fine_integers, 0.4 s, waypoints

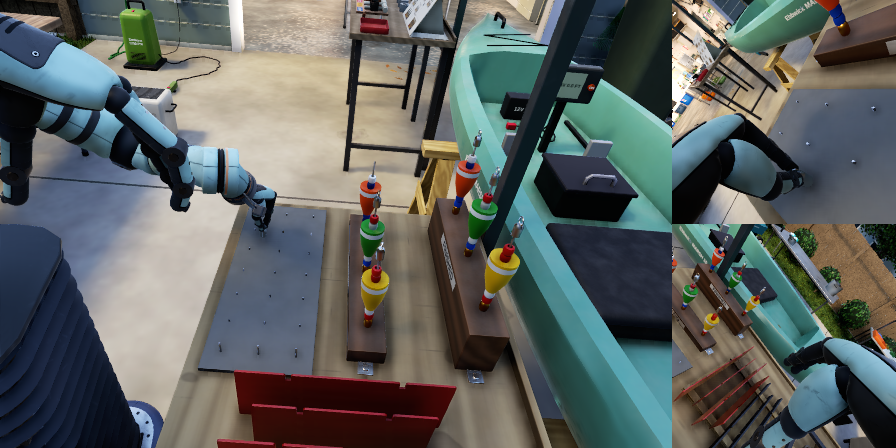R 408 -228 446, 0 0 -100, 100 0 0, 81, tips 13 -10 103, 18 89 104, 3 90 105. L 505 223 41, 0 0 -100, -58 -81 0, 0, tips 13 -32 104, 14 -43 105, 5 -37 58. Base. Camera 515 -477 616, 15 76 -63, 99 -14 7
40774,-22850,44611,-22179,-22205,9,8060,1260,-1032,10331,1784,8896,10429,338,8961,10529,50522,22301,4134,29912,-9566,37,0,1276,-3186,10420,1413,-4273,10539,507,-3652,5769,0,0,0

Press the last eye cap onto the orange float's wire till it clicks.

40763,-22812,44624,-22187,-22214,0,8060,1258,-1031,10331,1784,8896,10429,337,8960,10529,52228,22383,10558,28837,-12445,30,0,1381,-3858,10223,1498,-3765,10350,508,-3704,5445,6,15,0
